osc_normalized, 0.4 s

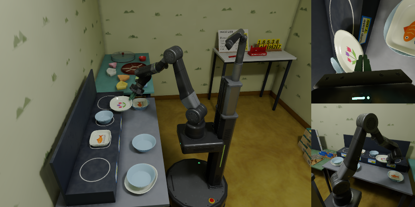R 525 -305 148, 58 21 -79, -74 -27 -62, 3. Base. Camera 439 1198 1055, -7 -84 -54, -100 8 -1

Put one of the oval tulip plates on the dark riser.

[0.416, -0.374, 0.002, 0.004, -0.004, -0.051, 1.00, 0.000, 0.000, 0.000]
